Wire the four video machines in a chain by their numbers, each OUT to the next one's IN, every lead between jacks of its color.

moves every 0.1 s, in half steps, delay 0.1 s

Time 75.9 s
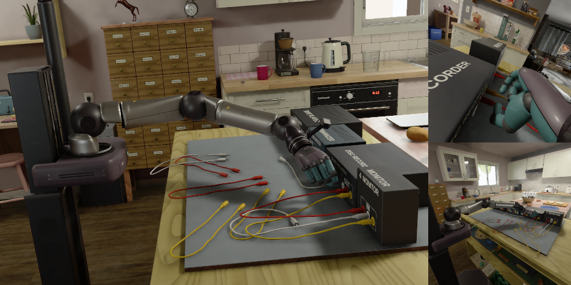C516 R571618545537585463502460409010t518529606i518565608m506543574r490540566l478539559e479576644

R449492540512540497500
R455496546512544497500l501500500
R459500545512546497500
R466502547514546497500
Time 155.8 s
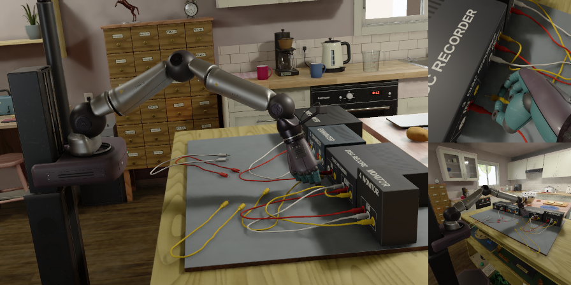C516 R568624573537584539503541409001t517535606i519555608m507545562r490543556l478542551e473541623

R502498500500502500500
R506498500500506498500
R510498497500508498500
R512498499
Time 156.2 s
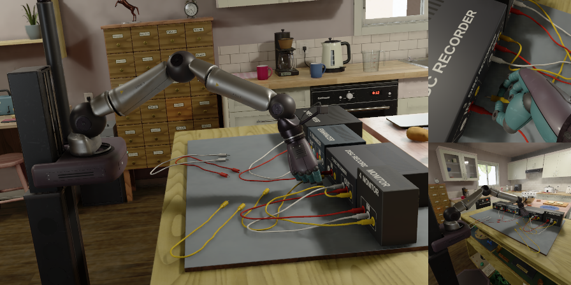C516 R569624573538584538501541409001t516534607i520555608m507545562r490543556l478542551e474542623

R512500499500506500500
R512500499
R514498499
R512498499
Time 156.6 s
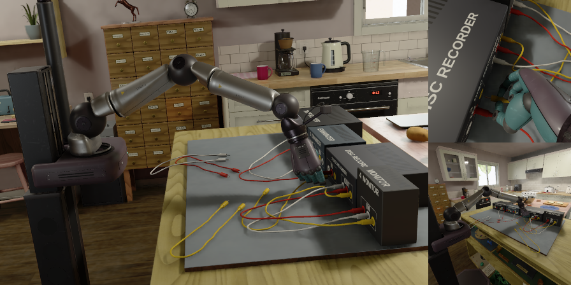C516 R572624573539584537499541409001t516534607i520555608m507545562r490543556l478542551e475545622

R512498499
R512498501
R510496501
hold
